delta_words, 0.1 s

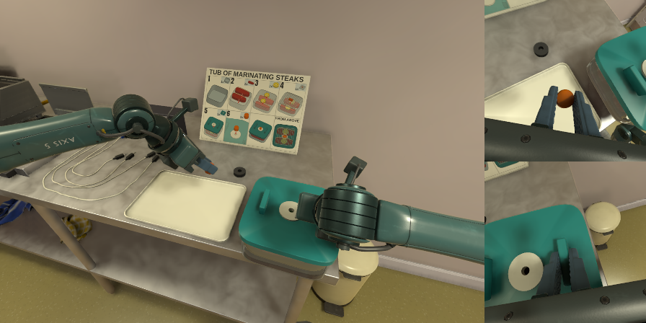R 170 382 310, 18 76 62, 95 2 -31, 13. L -82 342 424, 51 79 33, 56 -1 -83, 22. Base. Head 14 38. Camera 1328, 0 61 79, 100 0 0

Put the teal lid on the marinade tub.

R left 6 up 1 near 19 tipaway 0 close 4 L right 0 close 6 B500500500 E500500
